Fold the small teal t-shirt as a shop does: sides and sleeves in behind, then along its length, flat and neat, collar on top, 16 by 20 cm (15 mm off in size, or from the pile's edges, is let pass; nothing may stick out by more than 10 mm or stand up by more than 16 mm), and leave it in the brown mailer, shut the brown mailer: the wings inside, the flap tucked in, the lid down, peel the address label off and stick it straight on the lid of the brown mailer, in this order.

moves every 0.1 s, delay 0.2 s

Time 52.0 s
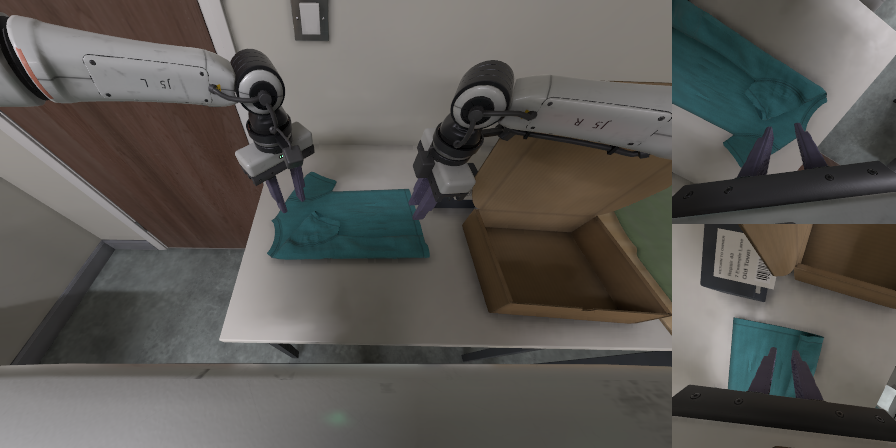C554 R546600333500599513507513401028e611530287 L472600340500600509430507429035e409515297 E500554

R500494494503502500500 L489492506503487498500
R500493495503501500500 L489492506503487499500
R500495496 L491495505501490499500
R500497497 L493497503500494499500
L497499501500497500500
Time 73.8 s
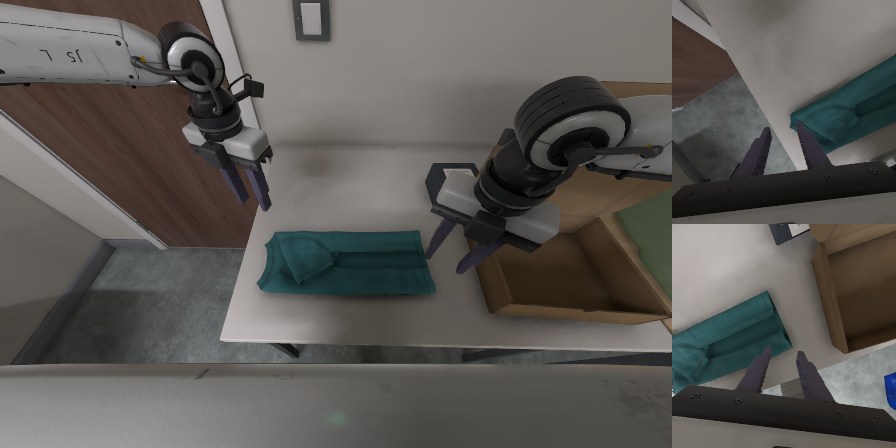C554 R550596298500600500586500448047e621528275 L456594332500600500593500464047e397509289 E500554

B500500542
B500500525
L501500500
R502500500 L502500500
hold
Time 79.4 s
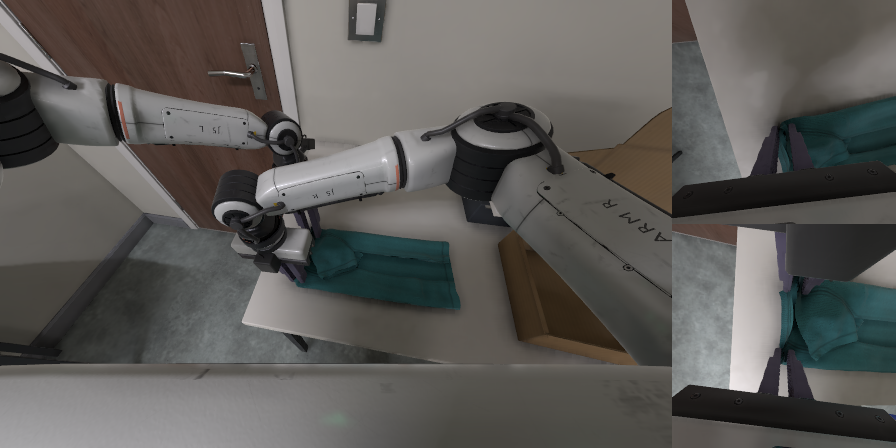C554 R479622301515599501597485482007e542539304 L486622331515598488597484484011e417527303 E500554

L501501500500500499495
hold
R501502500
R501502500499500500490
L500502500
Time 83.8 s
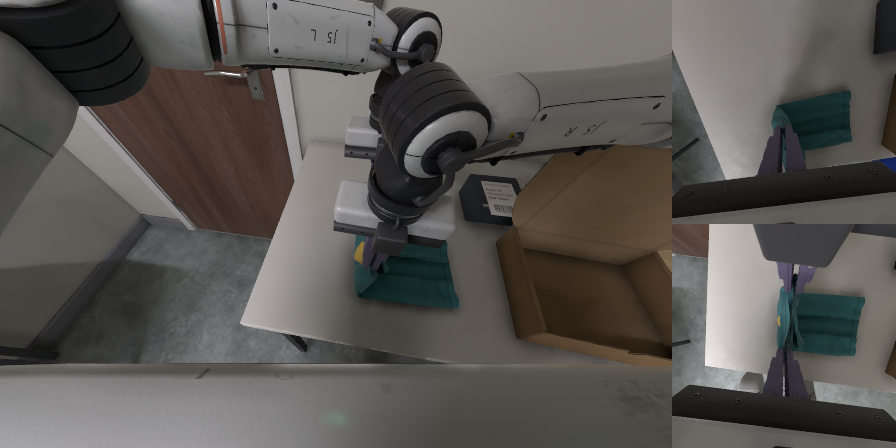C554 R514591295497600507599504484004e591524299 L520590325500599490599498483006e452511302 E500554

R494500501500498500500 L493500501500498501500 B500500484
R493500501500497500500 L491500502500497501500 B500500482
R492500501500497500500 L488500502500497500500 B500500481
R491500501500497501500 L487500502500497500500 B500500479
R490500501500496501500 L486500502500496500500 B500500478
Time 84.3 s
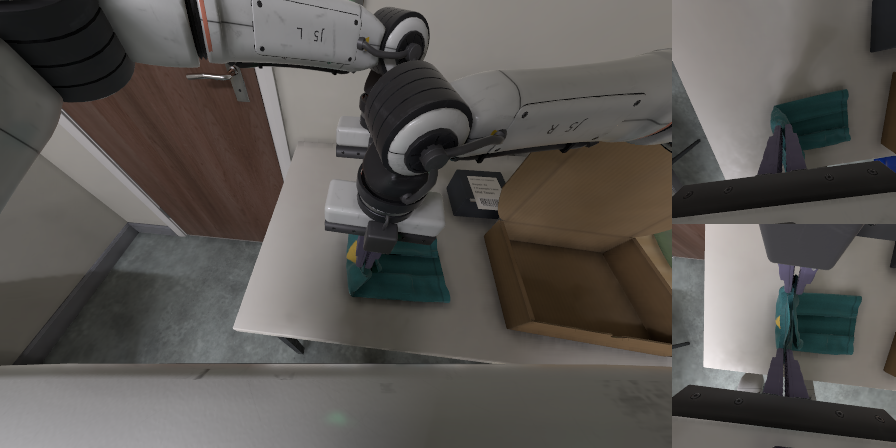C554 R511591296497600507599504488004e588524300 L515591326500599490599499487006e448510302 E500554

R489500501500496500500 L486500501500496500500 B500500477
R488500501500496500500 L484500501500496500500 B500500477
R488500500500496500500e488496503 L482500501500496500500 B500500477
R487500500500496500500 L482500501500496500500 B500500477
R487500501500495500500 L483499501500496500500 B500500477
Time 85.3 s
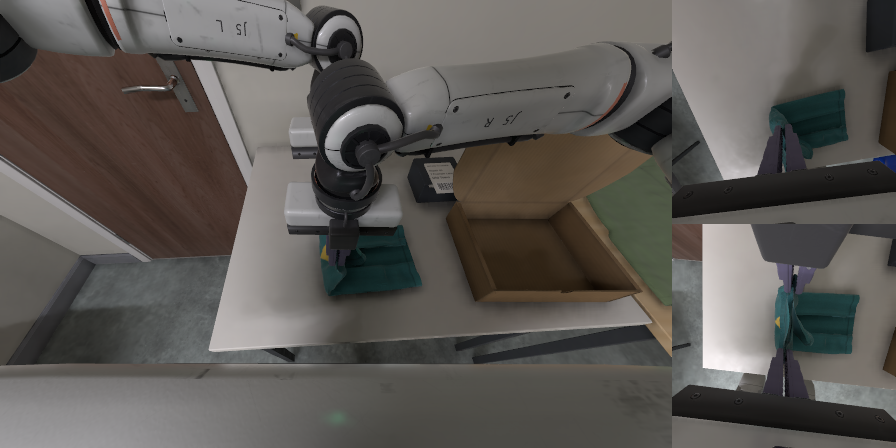C554 R499591296495600506600504503004e576524303 L498591327502599490600498503006e431507301 E500554

R490500499499496500500 L486500499500497500500 B500500485
R491500499499497500500 L487500500500497500500 B500500487
R492500499500497500500 L489500500500497500500 B500500490
R493500500 L490500499500498500500 B500500492
R494500499500498500500 L491500499500498500500 B500500494
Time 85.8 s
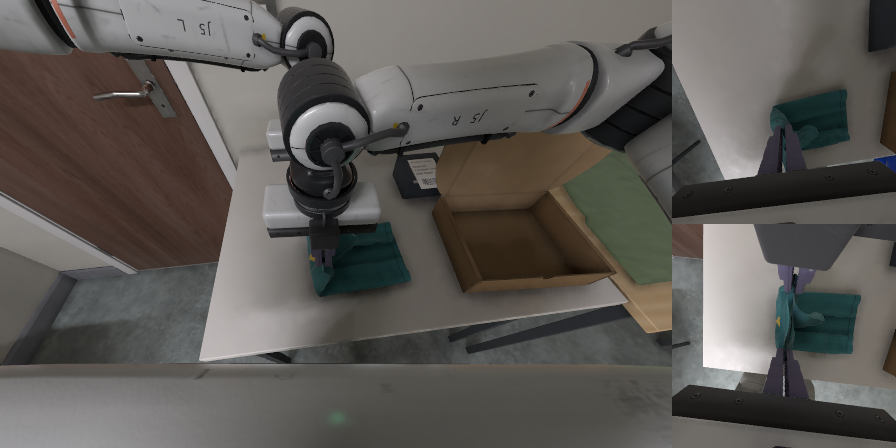C554 R493591296495600505599504510004e570524305 L490591326502599490599499510006e423506299 E500554

R495500499500498500500 L494500499
R496500500 L495500499499499500500
R497500500500499501500 L496500500
L497500500500499501500
R499500499
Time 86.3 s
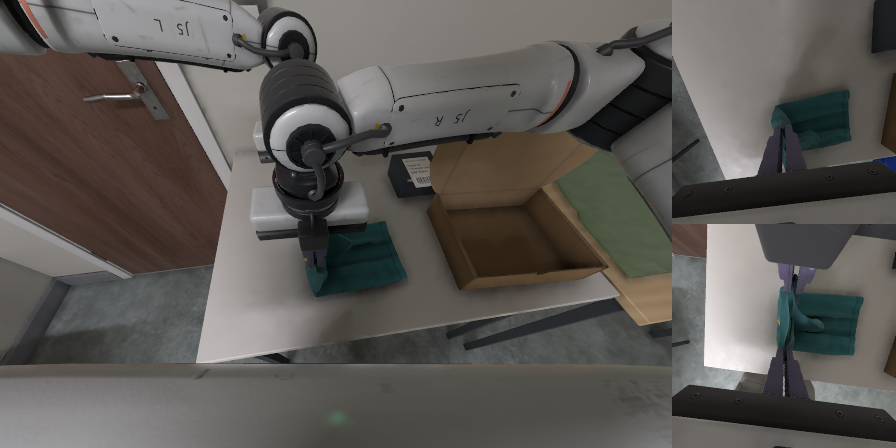C554 R490591296495600506599504513004e568524305 L486591326503599490599498513006e420506298 E500554

hold
hold
hold
hold
hold
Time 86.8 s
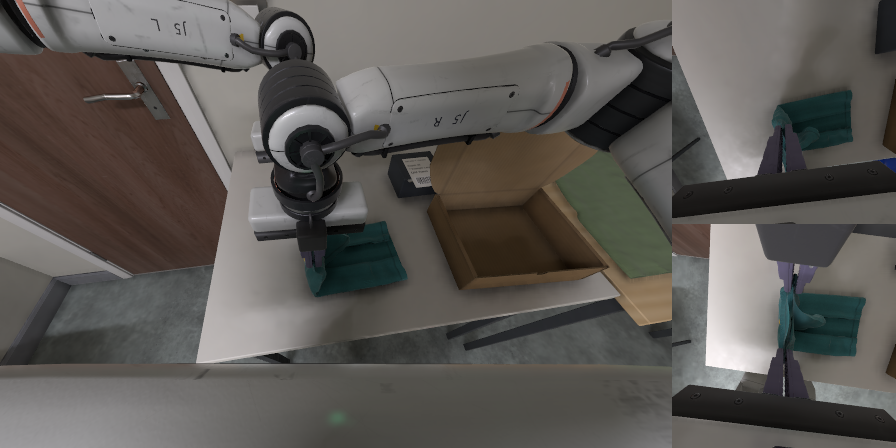C554 R490591296495600506599505514004e568524305 L486591326502599490599499513006e420506298 E500554

hold
hold
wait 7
R491501499 L491501499
R481503497 L482503497
R473506495499500500500 L474506496
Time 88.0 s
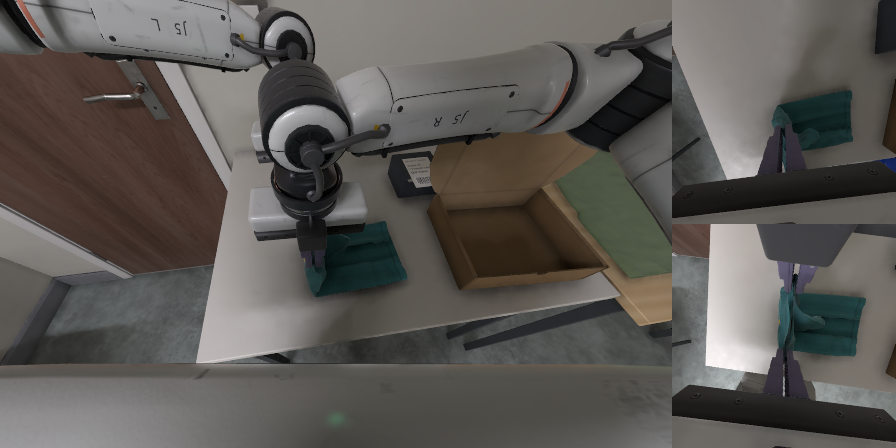C554 R488591296494600506599505514004e566524305 L484591326502599490599499513006e419506298 E500554

R470508495 L471508496
R470511496 L470511496
R471513496 L471513495
R473515496 L474514496
R477515496499500500500 L478515496
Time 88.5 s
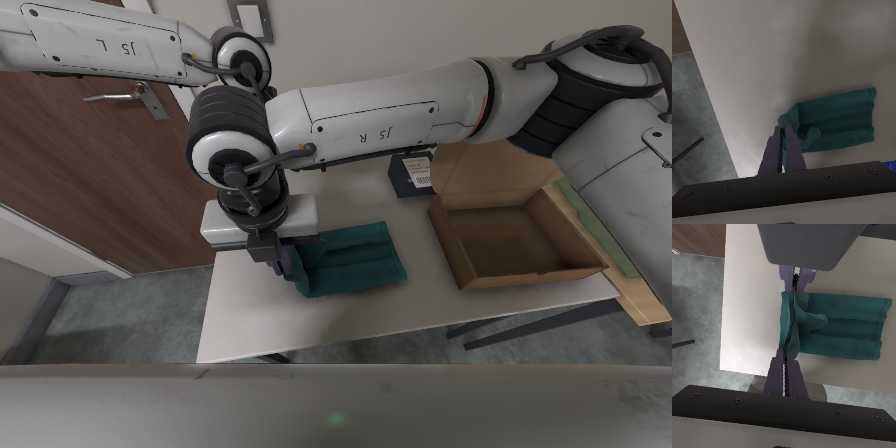C554 R473596293495600505599504514004e550527305 L470596323502599490599499514006e406508293 E500554

R481514497 L482514497
R485512498 L486512498
R490509499 L490509499
R494506499 L494506499
R497503499 L497503500
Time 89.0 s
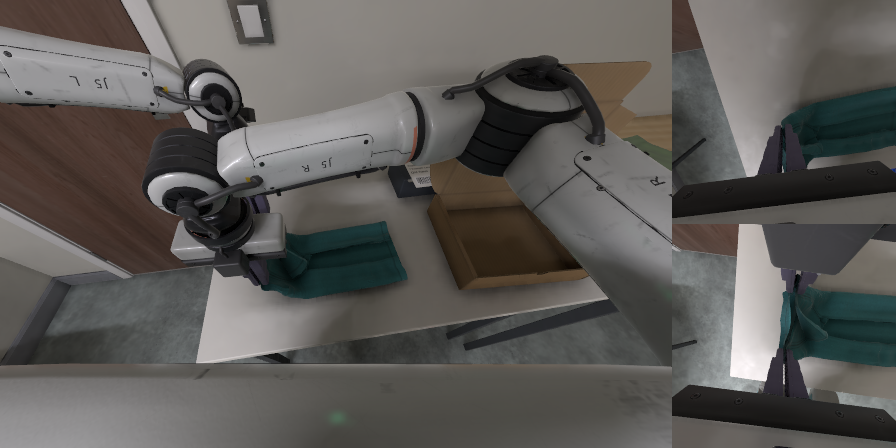C554 R464603292495600504599504513004e541531304 L460603322502599490599499514006e399511290 E500554

hold
hold
L500500500
hold
hold
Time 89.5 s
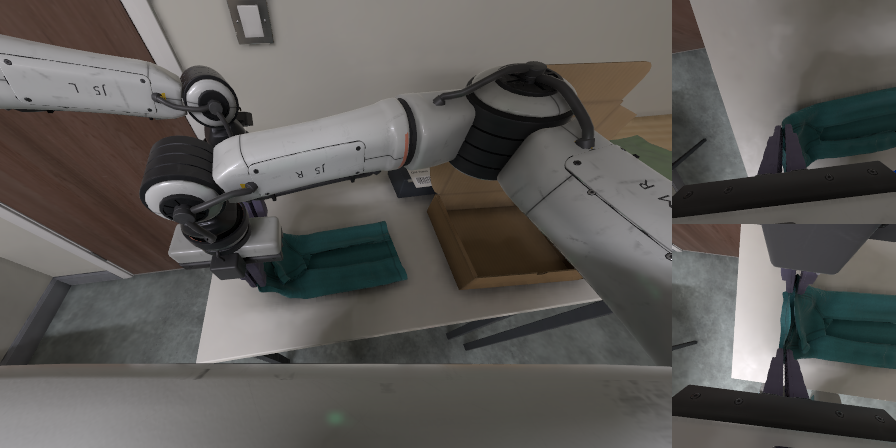C554 R463604292495600504599504513004e540531303 L460603322502599490599499514006e398512290 E500554

hold
Le499505501
Le495514501
Le492520501
Le493521501
R505496501 L505496501e499515503
R521484503 L520484504e513502509
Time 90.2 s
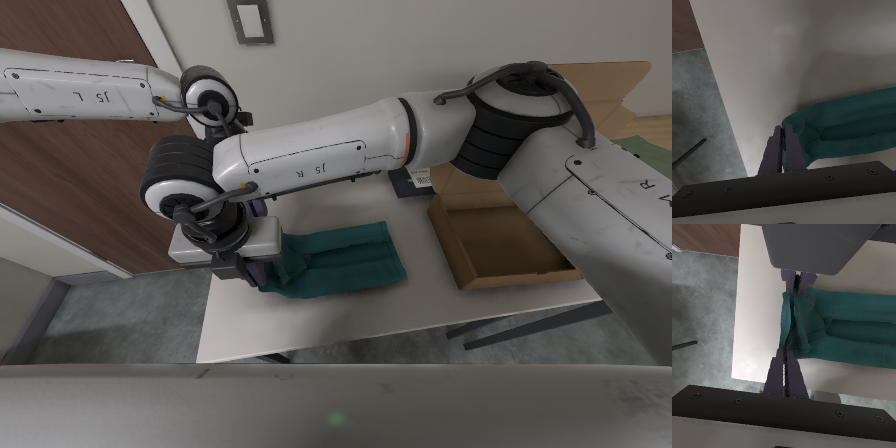C554 R463604292495600504599504513004e540531303 L460603322502599490599499514006e396519291 E500554

R541472506500500501500 L539472507500500501500
R563470510500500504500 L561470510500501505500
R576477511500500506500 L574477511499501508500
R578494509500499507500 L576493509498501510500
R574509506500499508500 L571508506499501509500
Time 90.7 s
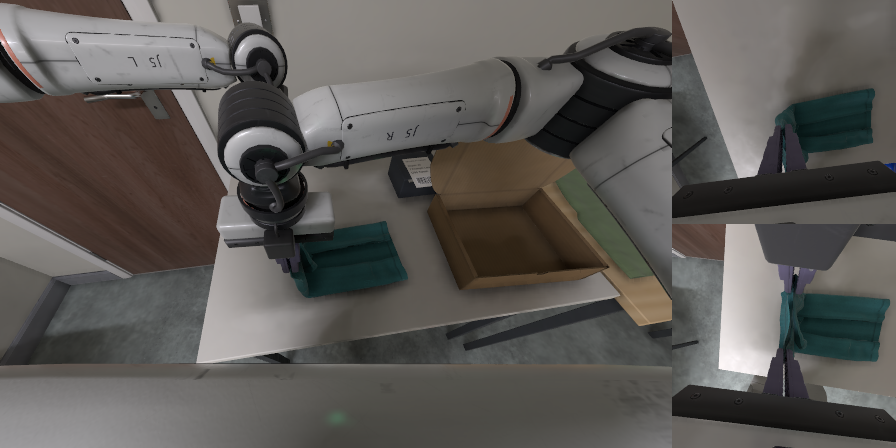C554 R488591296489599505599510514004e570526305 L484592326496599489599506513006e420515301 E500554

R564524506499499507500 L562524506500501508500
R553535508499500506500 L552536509500501507500
R537539508500500504500 L535540509500501505500
R522537507500500503500 L520538508
R510530505e511512489 L508531507
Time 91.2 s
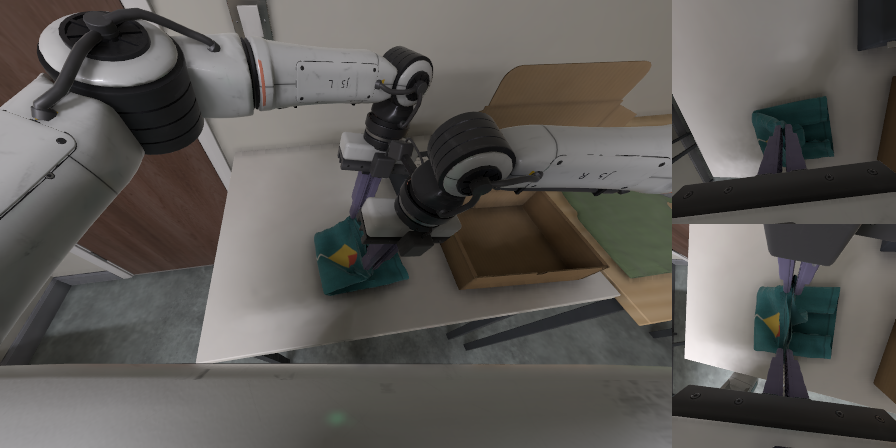C554 R520606300475597505596524515004e610539288 L515606330480597486597521511006e462527302 E500554

R504523503e504507496 L503524504501500500500
R501514500 L501514502
hold
R500500500
R500500500 L499500501501500500500
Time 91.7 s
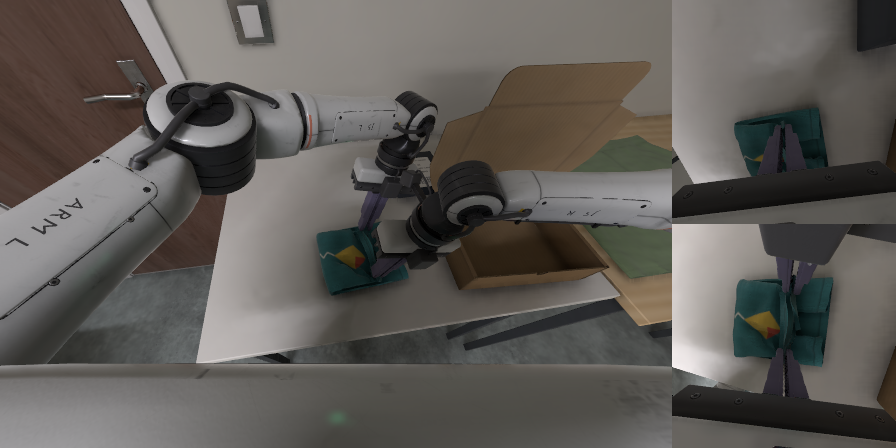C554 R522615301475597505596525515004e613543285 L517615331480597487597521511006e469534301 E500554

hold
hold
R497499500 L498499500
R495499500 L496499500
R495500500 L496500500
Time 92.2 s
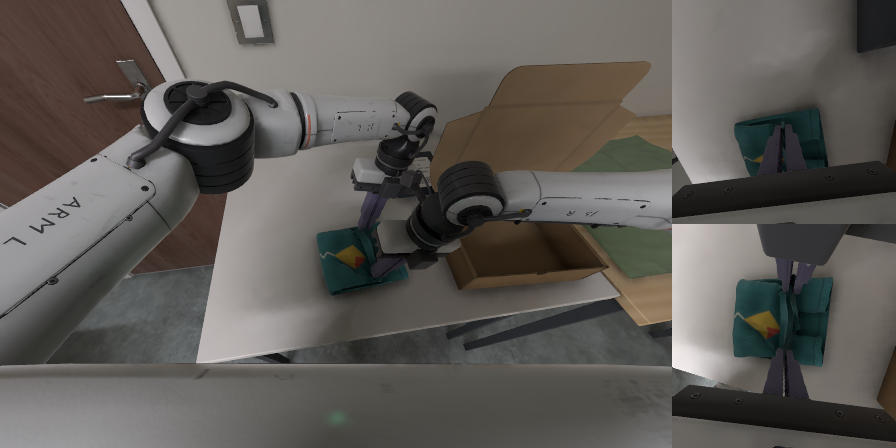C554 R522615301475597505596525515004e613543285 L517615331480597487597521511006e468533301 E500554

R497501499501500500516 L497501500500500500514
R499501499
hold
hold
hold
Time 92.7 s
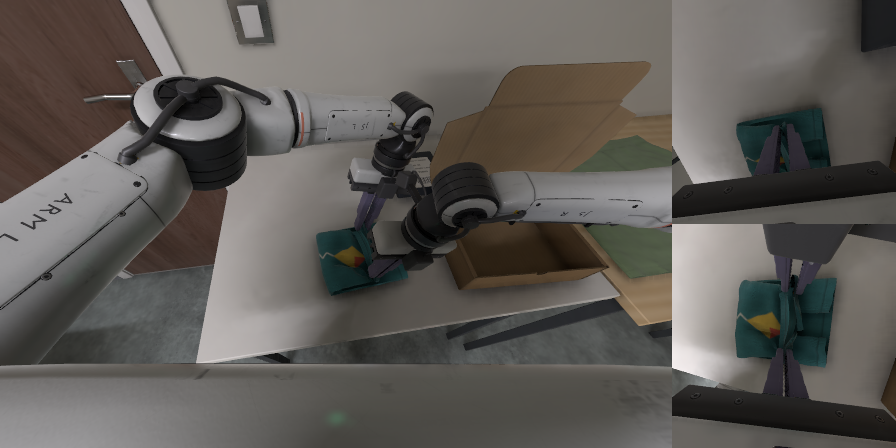C554 R520615301475597506596524515018e612543286 L516615331480597487597521511020e466533302 E500554

hold
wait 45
R501500500500500499500 L501500500500500499500
R503500500500500498503 L503500500500500498500
R506501501500500496500 L506501501500499495500
R510502502501500494500 L510502501501499492500
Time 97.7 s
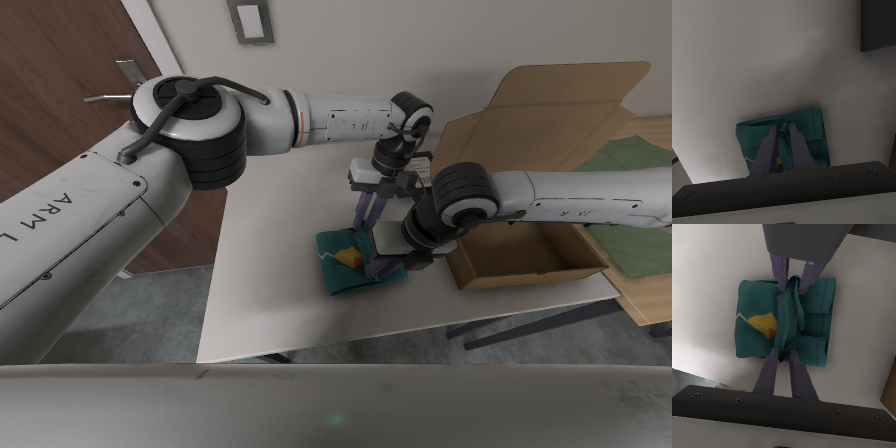C554 R521615301476597506596523515020e611543286 L516615331482597487597520511020e466533302 E500554

R512502502501501493500 L512503502501499491500
R513502502501501493500 L513502502502499491500
R514502502501501493497 L514502502501499490500
R514502502501500493500 L514501502501499490500
R513501501501500494496 L514501502501499491500
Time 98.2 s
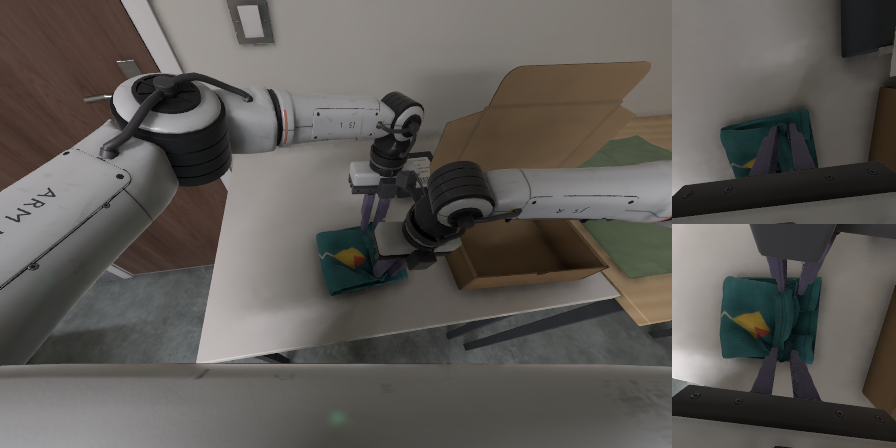C554 R528616302489599508599510514023e610542288 L523616332500599489599502513020e460533304 E500554

R513499502500500495500 L513499502501499491500
R512492501500500497503 L511492501501499493500
R510483501500500499521 L506483501501500495506
R514472502500501501500 L494472499501500497500
R518465503500500502531 L479466498500500499508
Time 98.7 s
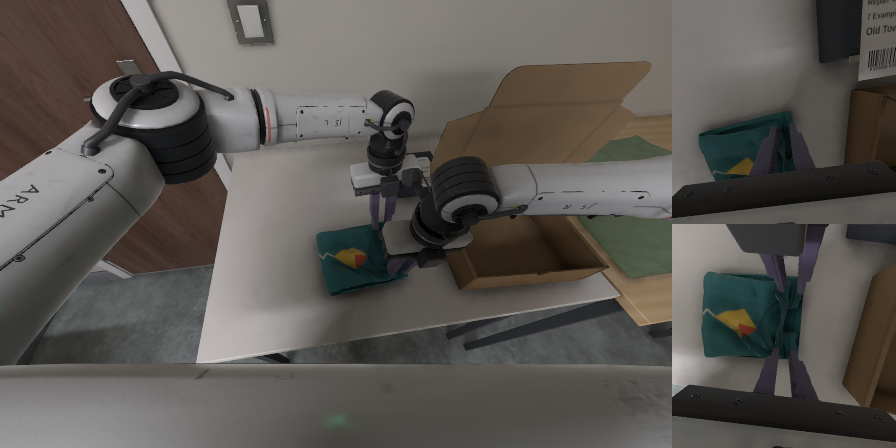C554 R534613303495600508599504514019e612539286 L529613333512599491598489514020e455533305 E500554

R517472507 L464472496499500501500
R514483511499500501520 L453483495499500503500
R512489514499500501500 L448489496499500504500
R512490514 L449490495499501504500
R511493512500500501500 L454492495499501504500
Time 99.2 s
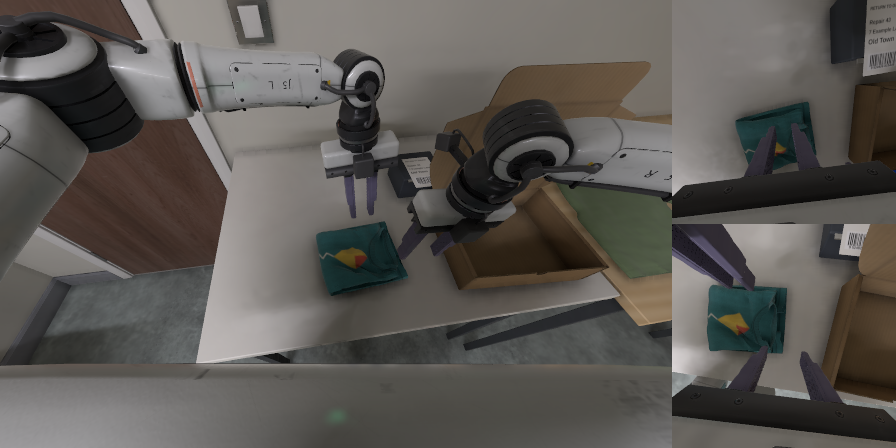C554 R543599308492599508599507514060e619533279 L506599331509599491599492514028e435523305 E500554

R508496511500500501504 L459497495499500504500
R506498511 L462499495499500504500
R506499510 L462499495499501503500
R506498510500500501500 L462498495499501503500
R506498510 L463498495499500503500
